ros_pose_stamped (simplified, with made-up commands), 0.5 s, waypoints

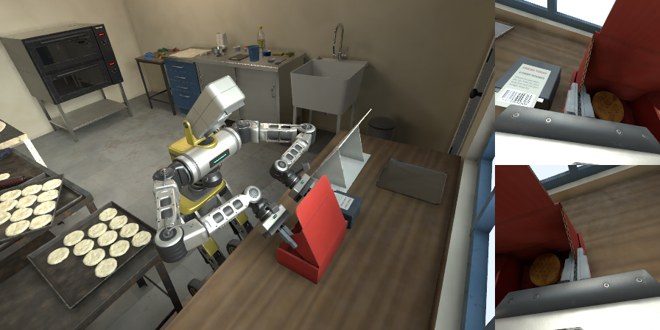R 532 -119 135, 81 0 -58, -2 -100 -2, 2. L 524 100 132, 88 5 -47, 7 -100 2, 2. Base. Camera 817 -629 865, -54 61 -57, 78 61 -9
right_pose: {position: {x: 0.5317, y: -0.1186, z: 0.1352}, orientation: {x: -0.890, y: 0.014, z: -0.456, w: 0.005}}
right_gripper: {position: 0.0023}
left_pose: {position: {x: 0.5237, y: 0.0998, z: 0.1323}, orientation: {x: -0.857, y: -0.037, z: -0.514, w: 0.008}}
left_gripper: {position: 0.0023}
base: {forward: 0.0000, left: 0.0000, turn_left: 0.000}

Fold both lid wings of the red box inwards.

right_pose: {position: {x: 0.5350, y: -0.1164, z: 0.1229}, orientation: {x: -0.862, y: 0.007, z: -0.507, w: 0.008}}
right_gripper: {position: 0.0001}
left_pose: {position: {x: 0.5282, y: 0.1049, z: 0.1195}, orientation: {x: -0.825, y: -0.030, z: -0.564, w: 0.011}}
left_gripper: {position: 0.0000}
